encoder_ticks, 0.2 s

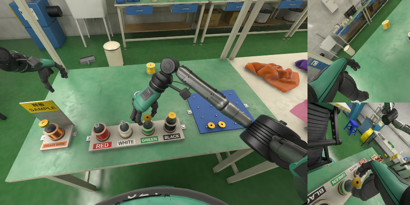R joints 40 26 -45 99 79 -91 -62, 381 -22 121, 0 0 -100, -42 91 0, 41, tips 15 19 125, 24 75 126, 6 74 126, -10 40 66, -22 40 58. L joints 46 54 -36 84 65 -62 -2, 585 343 169, 1 0 -100, -96 29 -1, 74, tips 15 -2 125, 23 -91 125, 7 -91 125, -10 -40 66, -22 -39 59. Torso joints 338. Base. Head -8 49. Camera 95 -11 569, 62 -9 -78, -13 -99 1
2502,2342,1538,3174,2948,1011,1338,41,15,19,125,24,75,126,6,74,126,-10,40,66,-22,40,58,2570,2667,1636,3004,2784,1346,2024,74,15,-2,125,23,-91,125,7,-91,125,-10,-40,66,-22,-39,59,338,0,0,2048,1960,2601

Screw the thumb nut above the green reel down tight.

2487,2345,1533,3207,2939,1017,1360,40,15,19,125,24,75,126,6,74,125,-10,40,66,-22,40,59,2569,2668,1636,3006,2784,1346,2025,74,15,-2,125,23,-91,125,7,-91,125,-10,-40,66,-21,-39,59,338,0,0,2048,1959,2600
